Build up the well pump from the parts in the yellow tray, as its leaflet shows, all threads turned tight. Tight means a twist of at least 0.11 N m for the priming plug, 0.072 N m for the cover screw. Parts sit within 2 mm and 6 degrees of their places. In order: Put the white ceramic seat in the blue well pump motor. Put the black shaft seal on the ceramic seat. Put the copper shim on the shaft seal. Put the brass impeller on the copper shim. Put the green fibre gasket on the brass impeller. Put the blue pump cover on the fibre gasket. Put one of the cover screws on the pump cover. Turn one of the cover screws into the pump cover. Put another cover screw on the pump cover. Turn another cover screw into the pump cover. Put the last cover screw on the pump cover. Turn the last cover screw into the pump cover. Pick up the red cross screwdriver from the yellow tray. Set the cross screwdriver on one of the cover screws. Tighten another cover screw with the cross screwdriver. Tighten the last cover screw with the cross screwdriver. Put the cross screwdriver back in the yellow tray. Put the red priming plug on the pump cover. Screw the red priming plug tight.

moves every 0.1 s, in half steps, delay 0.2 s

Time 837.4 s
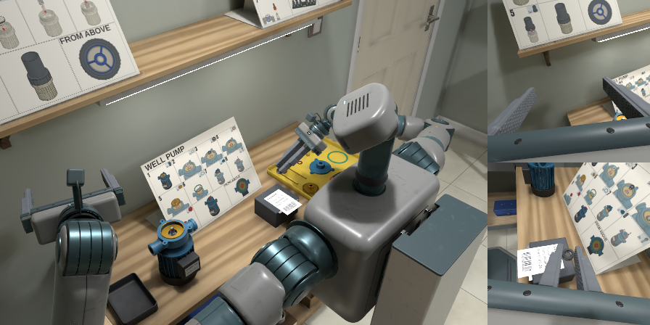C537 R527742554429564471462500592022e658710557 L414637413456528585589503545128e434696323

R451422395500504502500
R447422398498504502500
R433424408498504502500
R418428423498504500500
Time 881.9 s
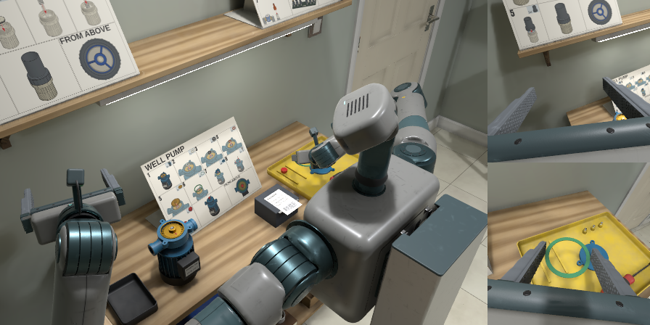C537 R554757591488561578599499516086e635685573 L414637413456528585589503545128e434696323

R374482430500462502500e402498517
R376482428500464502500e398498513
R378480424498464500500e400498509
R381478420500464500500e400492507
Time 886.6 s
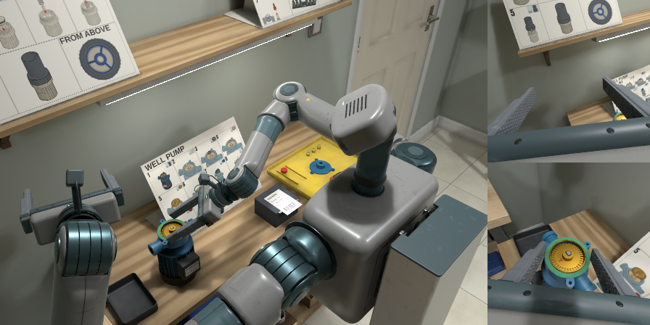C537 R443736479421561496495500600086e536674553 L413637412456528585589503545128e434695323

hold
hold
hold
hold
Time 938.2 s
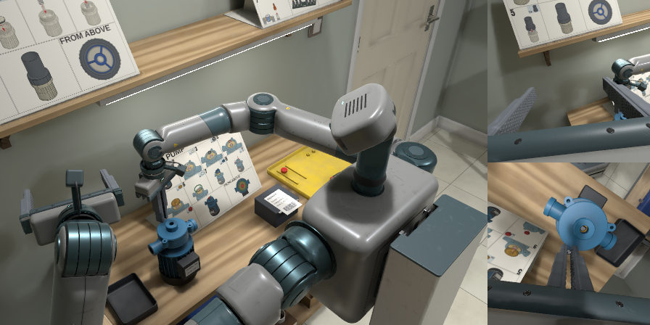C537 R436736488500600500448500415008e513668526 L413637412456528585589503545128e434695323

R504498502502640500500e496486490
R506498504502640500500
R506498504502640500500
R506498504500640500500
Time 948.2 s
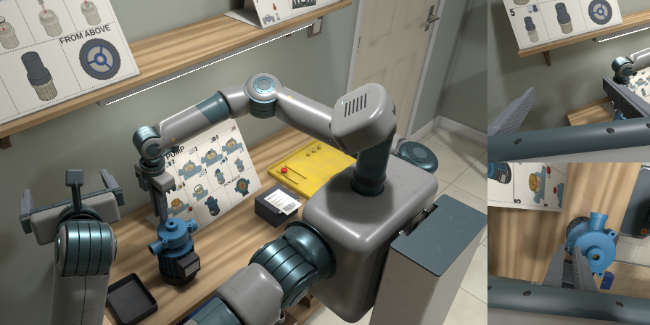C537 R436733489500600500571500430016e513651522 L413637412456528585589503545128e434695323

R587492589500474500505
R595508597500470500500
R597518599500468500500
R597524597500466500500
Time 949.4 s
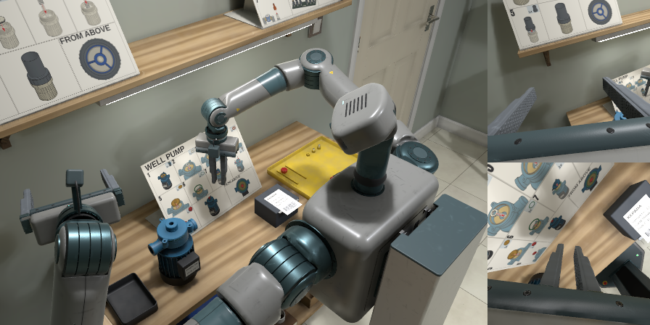C537 R478739535499600500598501479021e555651562 L413637412456528585589503545128e434696323

R595530597502458498500
R595528597500458500500
R597528599500458500500
R597528599500458500500
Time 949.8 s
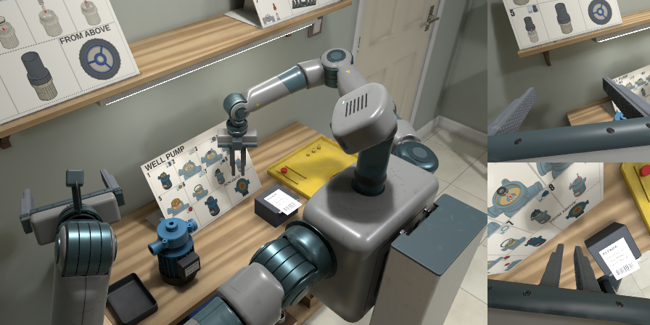C537 R494744552500600501600500503021e572654571 L413637412456528585589503545128e434696323

R595528599502458500500
R595530597502458500500e592524513
R595530597502458500500e590524509
R595528597500458500500e584522505
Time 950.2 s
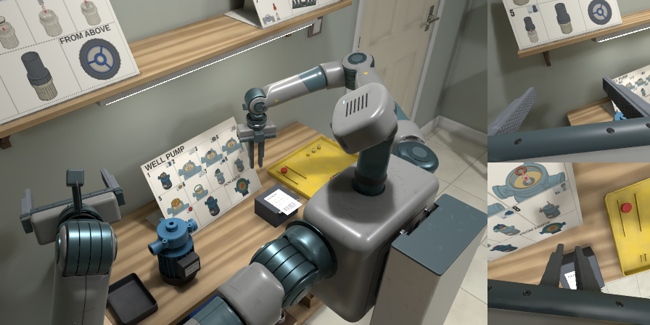C537 R510749569499600501596501528021e591660576 L414637413456528585589503545128e434696323

R595528597500458500500
R597528599500458500500
R597530597502460500500
R597530597502460500500
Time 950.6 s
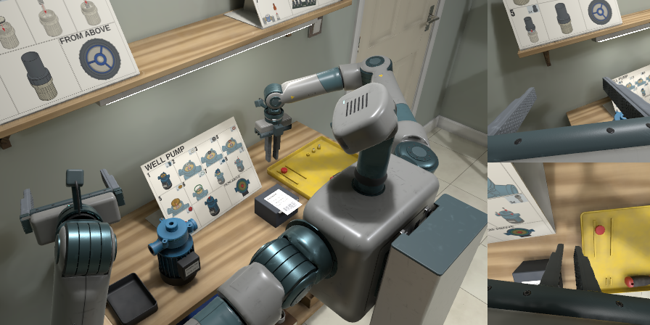C537 R525754586499600500586501550021e606664577 L413637412456528585589503545128e434696323

R595528597502460500500
R595528599502462498500e544516495
R595528597502462498500
R593528597502464500500
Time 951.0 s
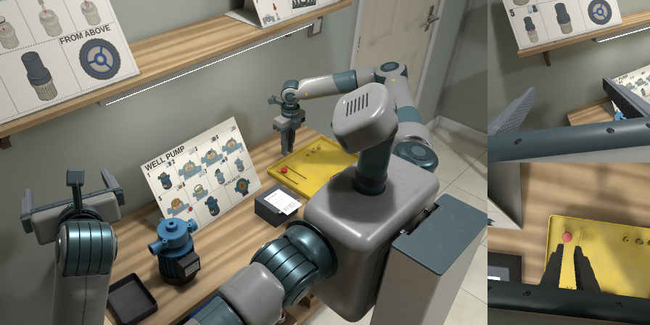C537 R541760603499600500572501569021e619668577 L414637413456528585589503545128e434696323

R595528597502466500500
R595528597502466500500
R595530597502468500500
R587532587500470500500
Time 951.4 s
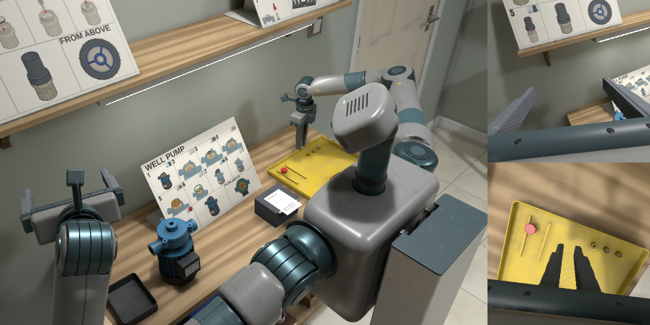C537 R557765620499600500556500583021e626672576 L414637413456528585589503545128e434696323

R572536574502472500500
R550540550502480500500
R529540529
R512528512
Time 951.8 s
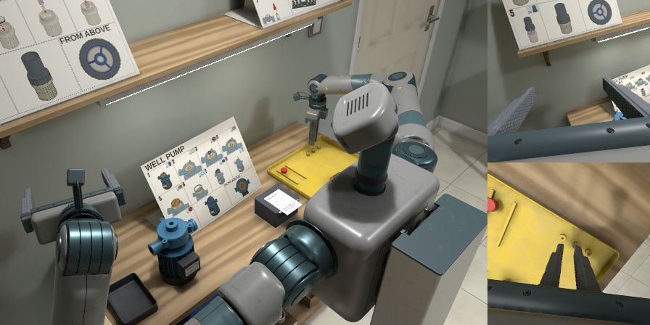C537 R571771635498600500541501591021e627677575 L414637413456528585589503545128e434696323

hold
hold
hold
hold
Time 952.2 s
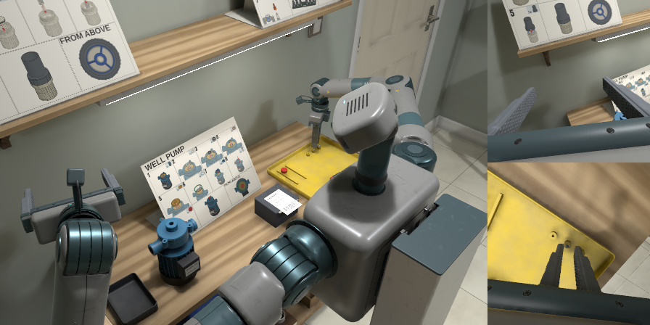C537 R573775637499600500538500592021e626680576 L414637413456528585589503545128e434696323

hold
hold
R500498498
R498498498
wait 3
R500510496500502498500
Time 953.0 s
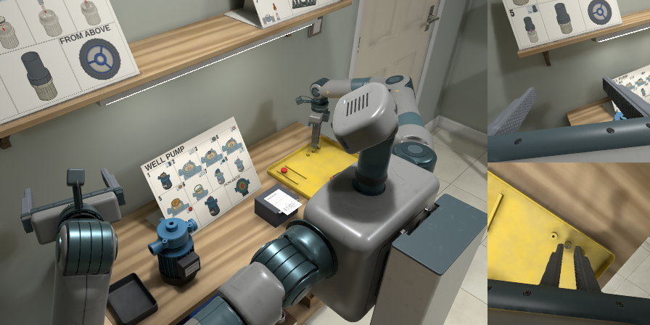C537 R572775637499600501538500592021e626680576 L414637413456528585589503545128e434696323

R498520496498502496500
R498526496
R500524498
R500514498
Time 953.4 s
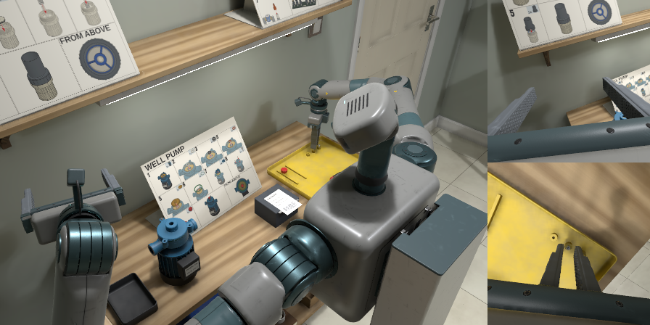C537 R572778637500600500539500592021e625681576 L414637413456528585589503545128e434696323

R502506498
hold
R502500498500500500480
hold
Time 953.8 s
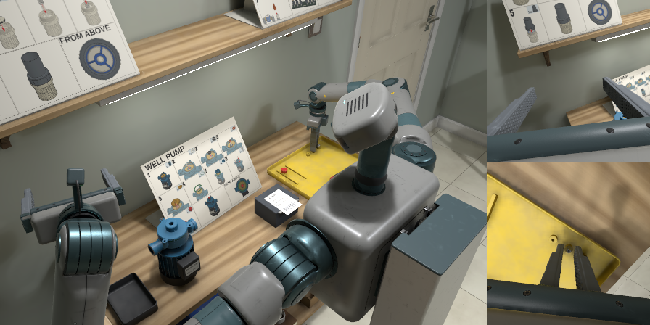C537 R572780637500600500539500592021e623682576 L414637413456528585589503545128e434696323

hold
hold
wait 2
R502482498e500488500
R500462498500498500500e502474500
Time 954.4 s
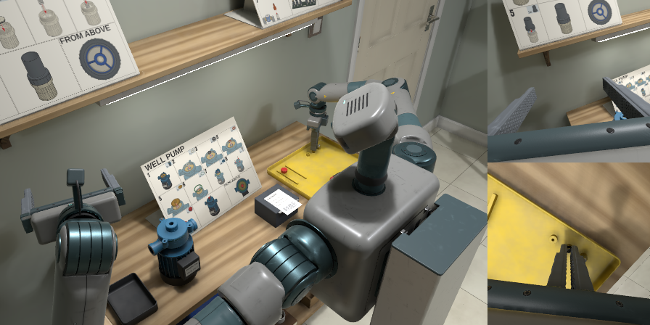C537 R572780637500600500539500592008e623682576 L414637413456528585589503545128e434696323

R494440490500488500500e512468498
R485430478500474500500e516464497
R462434449500458500500
R442444422500450500500
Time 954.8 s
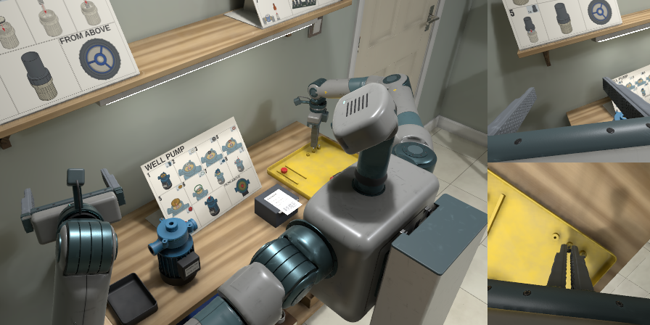C537 R571774636500600500536500593008e624679576 L414637413456528585589503545128e434696323

R425456400500444500500
R417460393498440500500
R415462391498436500500
R414464389498434500500e474480505
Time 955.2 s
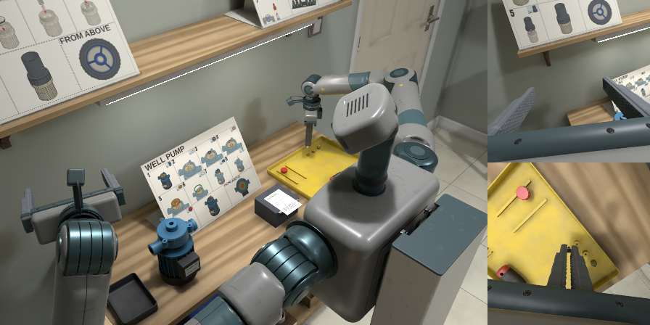C537 R561765623501600501507499600008e628674575 L414637413456528585589503545128e434696323

R414466389498432500500e468476505
R416466389498432502500e456476507
R416466389498430500500
R414464389498428500500
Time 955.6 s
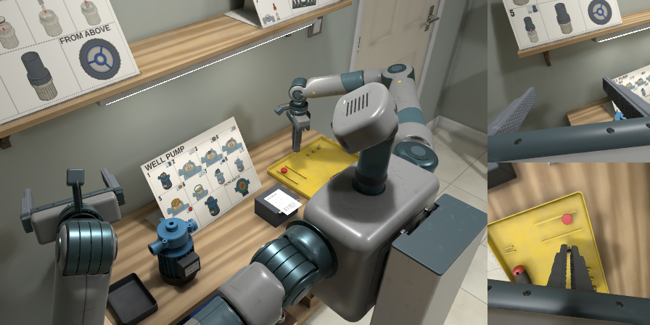C537 R547759604501600501468499595008e625670576 L414637413456528585589503545128e434696323

R414464389498426500500
R417464391498424500500
R417466391498422502500e424480504
R417466391498422502500e414474501
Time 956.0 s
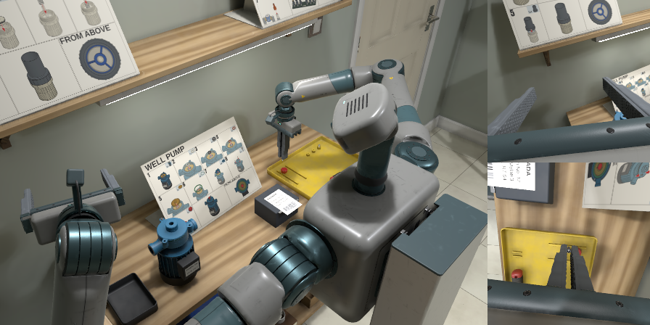C537 R532753585500600501431500573008e616666577 L413637413456528585589503545128e434696323

R416466389498422500500e410478499
R416466389498422500500e404482495
R417464391498422500500e400484491
R417464391498420500500e393480485
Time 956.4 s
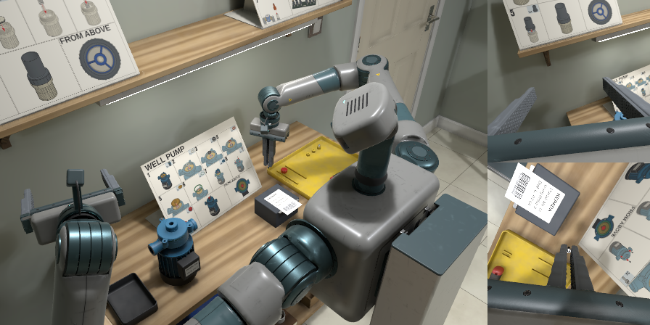C537 R518748567500600500406500534008e602662577 L413637412456528585589503545128e434696324

R417464391500420500500e393480481
R417466391500420502500e391480475
R417466391500422502500
R416466389498422500500
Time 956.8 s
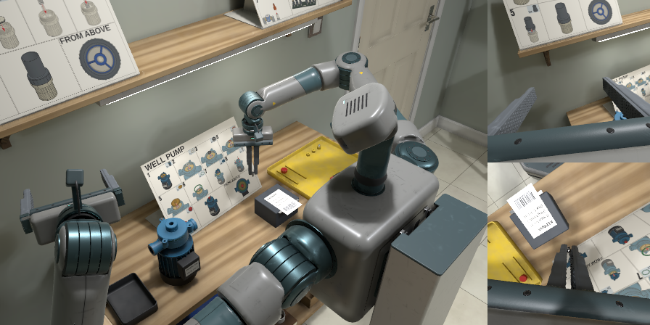C537 R503742548500600500401500488008e585659575 L413637412456528585589503545128e434696323

R419466391498422500500
R417466391498422500500
R417466391500424502500e390484445
R417464391500426502500
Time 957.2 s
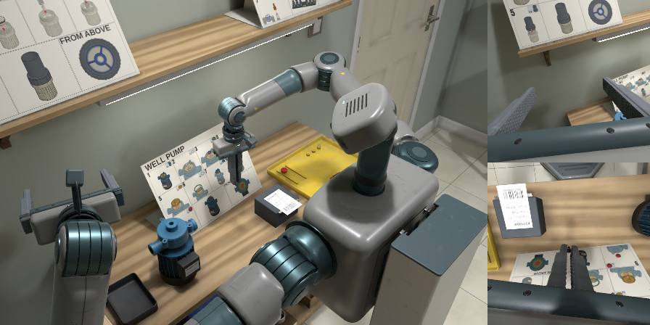C537 R489736529501600500417500444008e566656569 L413637412456528585589503545128e434696323

R417464391500426502500
R418464389498428500500
R419466391498430500500
R417468391500432502500
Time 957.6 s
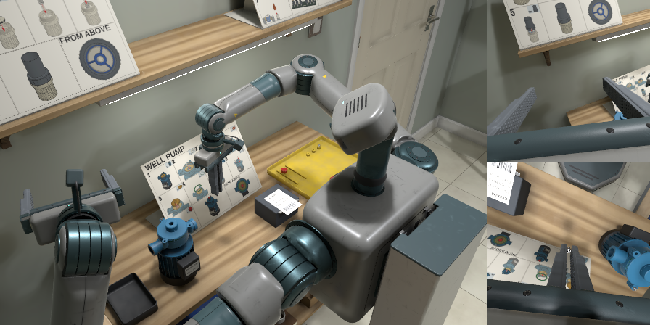C537 R474731510501600500449500414008e547653558 L413637412456528585589503545128e434696323

R416474389500434502500
R416480389500436502500e405502401
R416488387500438502500e407506393
R416496389500440502500e412512389
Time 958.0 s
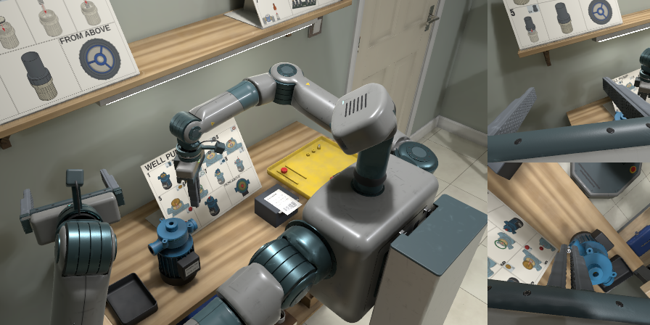C537 R459726491501600500487500401008e530653544 L413637412456528585589503545128e434695323

R421504396500444502500e423520392
R431514410500448502500e435522400
R454526437500464502500e454530429
R475534463e473532459
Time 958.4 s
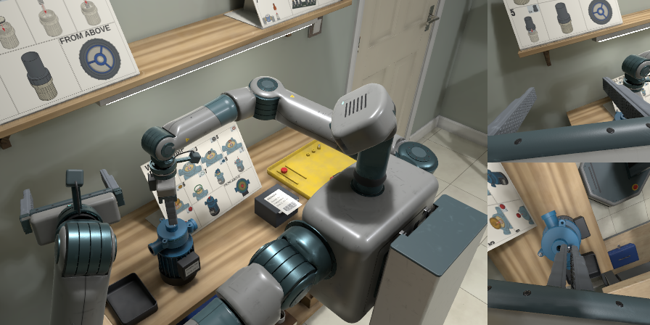C537 R445726473501600500522500402008e515655526 L413637412456528585589503545128e434695323

R492528484e487522482
hold
hold
hold
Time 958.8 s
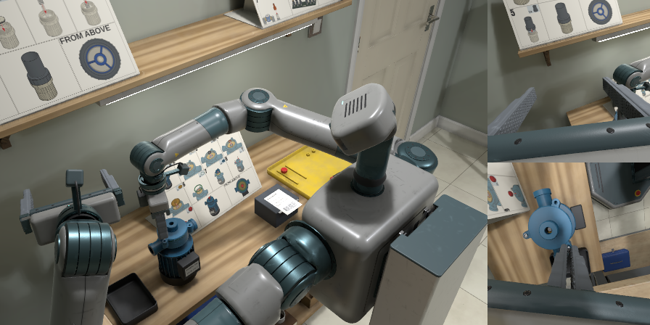C537 R440731466501600500534500406008e509659517 L413637412456528585589503545128e434695323

hold
hold
hold
R504498502
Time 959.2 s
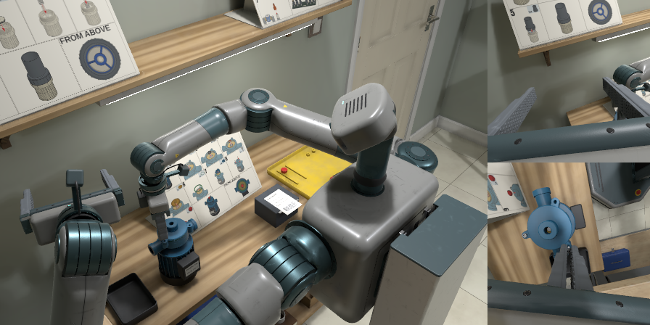C537 R440731466501600500533500406008e509659517 L413637412456528585589503545128e434695323

hold
R504498502
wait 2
R504500500
R504504502
R504506502
R504508502
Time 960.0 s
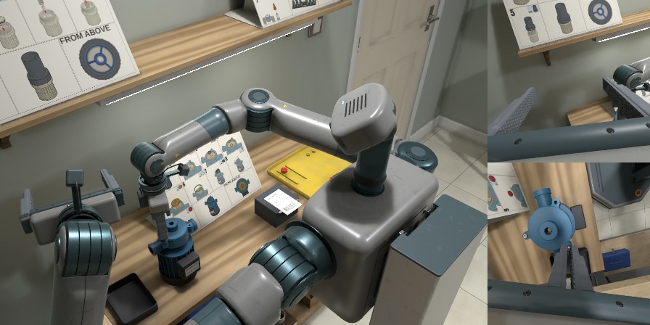C537 R440731466501600500533500406008e509659517 L413637412456528585589503545128e434695323

R504510500
R504510500
R504510500
R504510500
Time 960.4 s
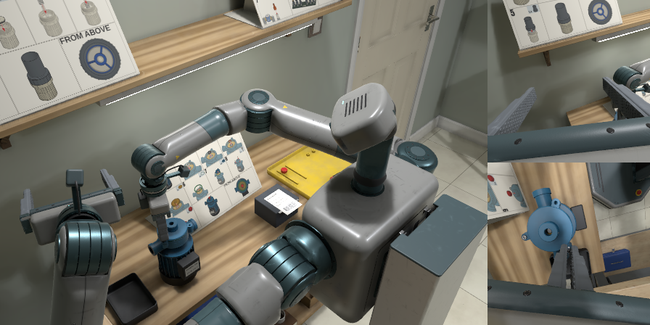C537 R440733467501600500533500406008e509660517 L413637412456528585589503545128e434695323

R502510500
R502510500
R504510500
hold
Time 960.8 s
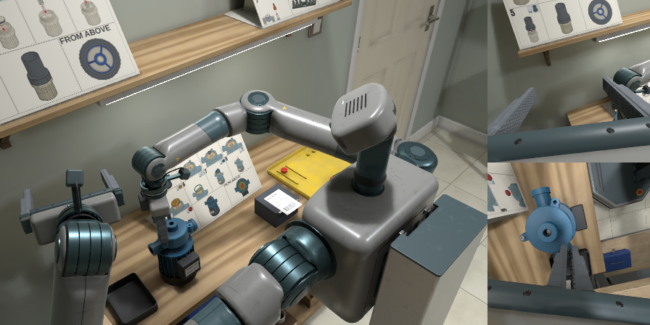C537 R440735466500600500533500406008e509661517 L413637412456528585589503545128e434695323

R504498500500500500500
hold
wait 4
R504498500500544500500
R504498500500590500500
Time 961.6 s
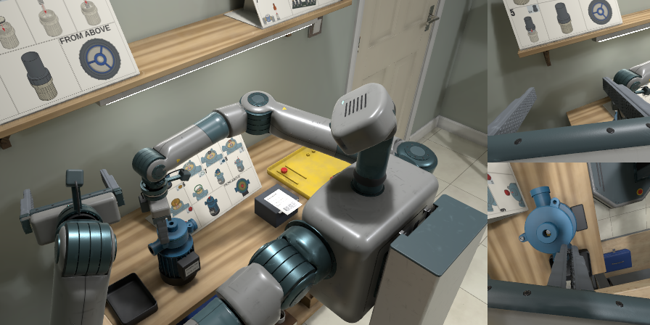C537 R440736466500600500533500406008e509662518 L413637412456528585589503545128e434695323

R504498500500622500500
R504498500500632500500
R504498500500636500500
R504498500500636500500
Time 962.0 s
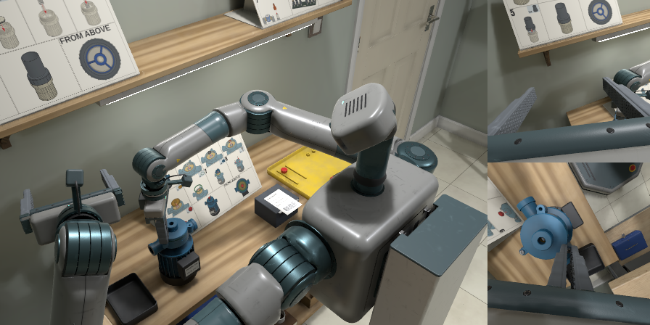C537 R440736466500600500494500400008e509661517 L413637412456528585589503545128e434695323

R504498500500636500500
R504498502500636500500e500478490
R504498502500638500500
R504498502500638500500
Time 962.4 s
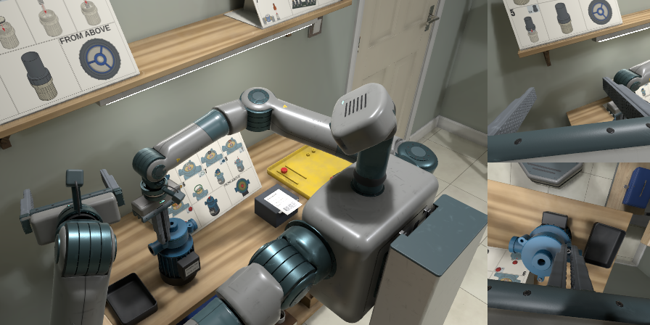C537 R440736466500600500424500435008e509658517 L413637412456528585589503545128e434695323

R504498502500638500500
R504498502500636500500
R504498502502636500500
R504498502502636500500
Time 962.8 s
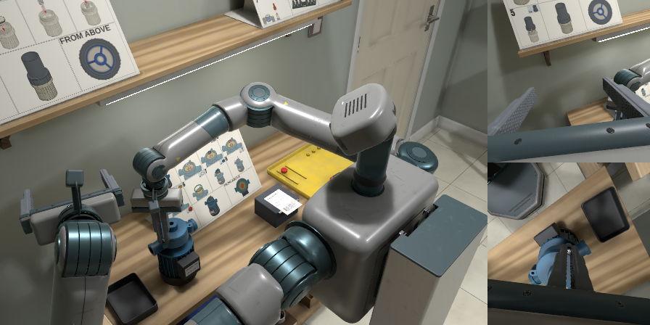C537 R440736466500600499400500510008e509654516 L413637412456528585589503545128e434695323

R504498502502638500500
R506498502500638500500e497470480
R506498502500638500500
R506498502500636500500
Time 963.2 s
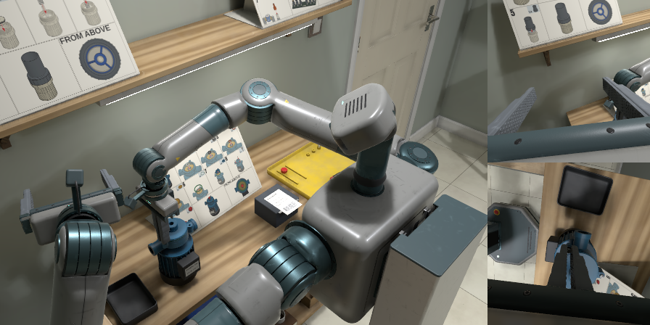C537 R440736466500600500438500578008e509650514 L413637412456528585589503545128e434695323

R506498502502636500500
R506498500502636500500
R506498500502636500500
R506498500500636500500
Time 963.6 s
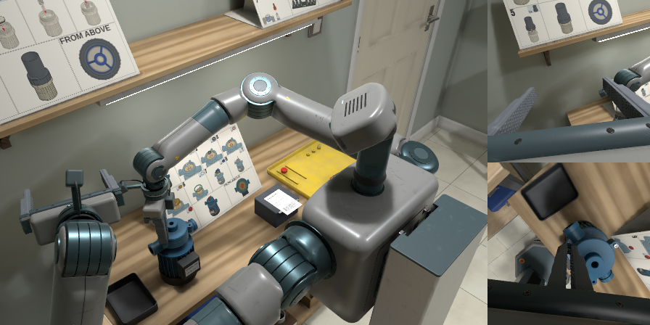C537 R440736466500600500513500599008e510645511 L413637412456528585589503545128e434695323

R506498500500636498500
R506498500500636498500
R506498500500634498500e497484472
R506498500500630500500e497488478
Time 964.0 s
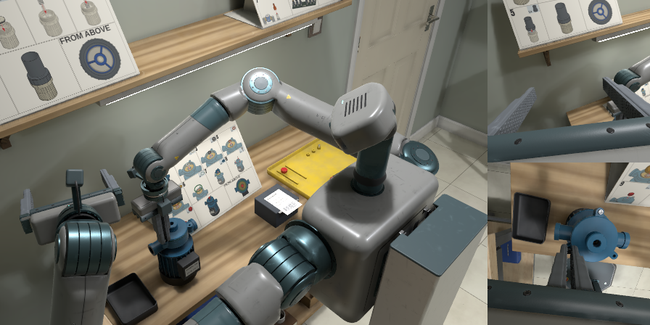C537 R440736467500600500581500559008e510639507 L413637412456528585589503545128e434695323

R506498500500626500500e496502492
R506498500500624500500e494504492
R504498500500598500500e494508496
R504498500500560500500
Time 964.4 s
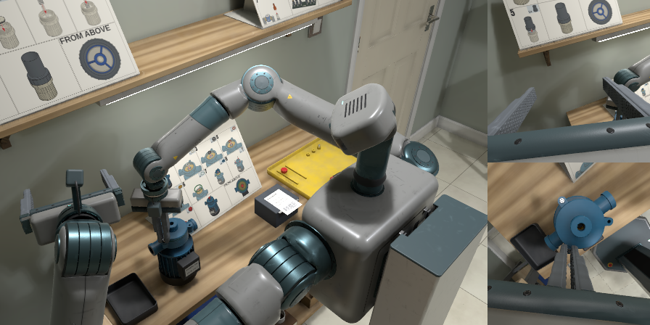C537 R440736467500600500599500486008e510636504 L413637412456528585589503545128e434695323

hold
hold
hold
hold
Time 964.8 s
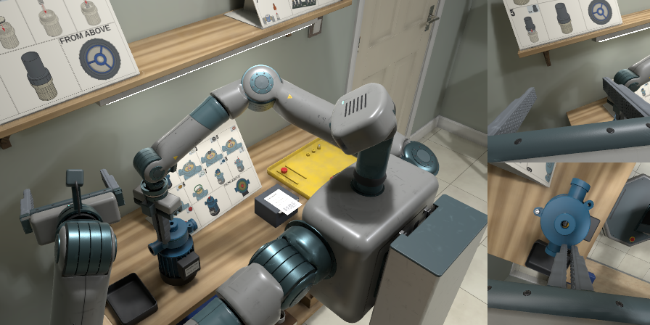C537 R440736467500600500584500445008e510636504 L413637412456528585589503545128e434695323

R504498500500500500510
R504498500500500500508
hold
hold
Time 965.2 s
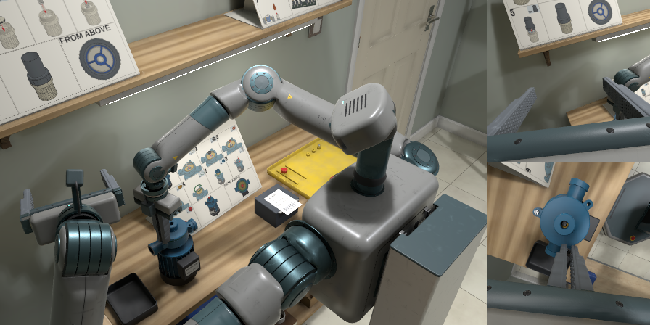C537 R440736467500600500583500445016e510636504 L413637412456528585589503545128e434695323

R504498500500490500500
R504496500500450500500
R504494500500408500500
R502494500500378500500
R502496500500368500500
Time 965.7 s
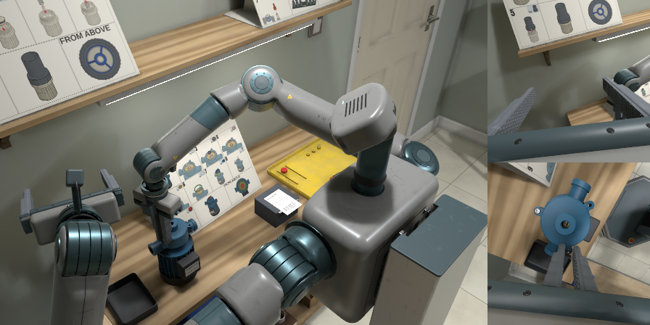C537 R441736466500600500588500452016e510637505 L413637412456528585589503545128e434695323

R502498500500364500500
R504498500500364500500
R504498502500364500500
R502498502500364500500
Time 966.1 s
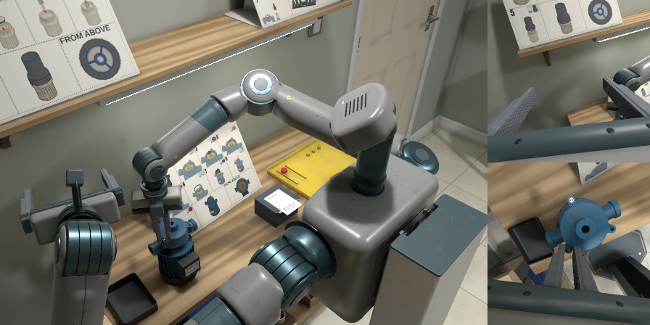C537 R440735466501600500597499524016e510642509 L413637412456528585589503545128e434695323

R502498500500364500500
R502498500500364500500
R504498500500362500500
R504498500498362500500
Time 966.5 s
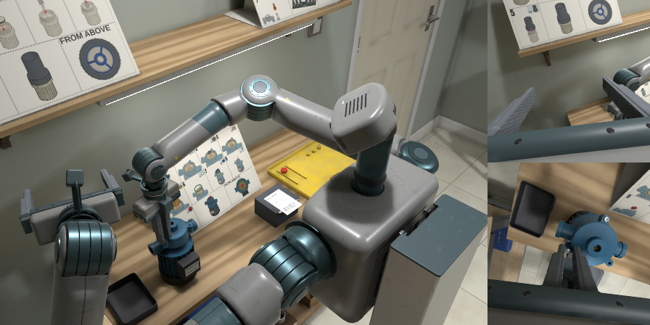C537 R440735467501600500551499586016e509648513 L413637412456528585589503545128e434695323

R504498500498362500500
R502498500500364502500
R504498500500364502500
R504498500500364500500
